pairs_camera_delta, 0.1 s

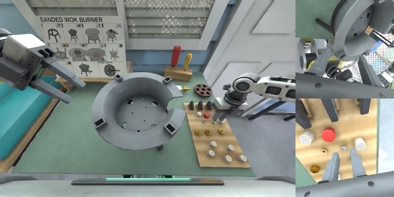R 351 100 491, 0 74 67, 100 1 -1, 23. L -198 -18 259, 65 58 49, 76 -55 -35, 58. Base. Head 0 52. Camera 497, 0 -62 -79

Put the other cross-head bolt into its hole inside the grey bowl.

R: position x=+0 y=+2 z=+2 rotation rx=+0.1 ry=+0.0 rz=+0.1 | L: position x=+0 y=+0 z=+0 | base forward=+0 left=+0 turn_left=+0.0 | head pan=+0.1 tilt=-0.1
